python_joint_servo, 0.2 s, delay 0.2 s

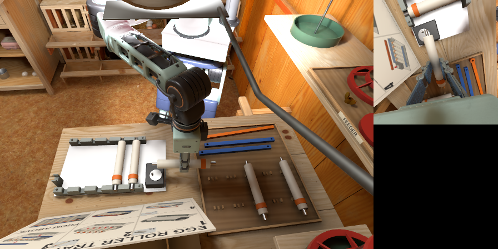R joints 30 86 90 90 -87 90 -48, 565 136 93, 1 0 -100, -95 -31 -1, 24. Torso joints 431. Base. Camera 871 215 662, -60 -15 -78, -29 96 4
arm.servo_j([0.522, 1.508, 1.578, 1.567, -1.514, 1.575, -0.838])
arm.gripper.move(0.024)
torso.move(0.431)
base.move(0.000, 0.000, 0.000)

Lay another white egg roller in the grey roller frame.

arm.servo_j([0.648, 1.507, 1.571, 1.565, -1.508, 1.572, -0.512])
arm.gripper.move(0.020)
torso.move(0.433)
